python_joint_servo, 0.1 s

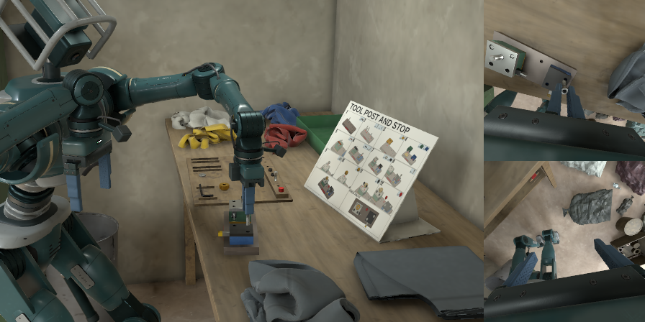R joints 135 81 -102 127 -64 111 -130, 290 -331 1059, 0 0 -100, 0 -100 0, 110. L joints 102 7 -106 70 -73 81 88, 521 4 915, 0 1 -100, 48 -88 -1, 11. Torso joints 329. Base. Camera 857 -1369 1519, -24 92 -32, 97 25 0
right.servo_j([2.359, 1.417, -1.776, 2.221, -1.110, 1.946, -2.261])
right.gripper.move(0.110)
left.servo_j([1.788, 0.128, -1.857, 1.221, -1.276, 1.416, 1.540])
left.gripper.move(0.011)
torso.move(0.329)
base.move(0.000, 0.000, 0.000)

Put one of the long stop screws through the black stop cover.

right.servo_j([2.359, 1.419, -1.776, 2.221, -1.110, 1.946, -2.262])
left.servo_j([1.772, 0.120, -1.863, 1.216, -1.286, 1.400, 1.543])
left.gripper.move(0.000)
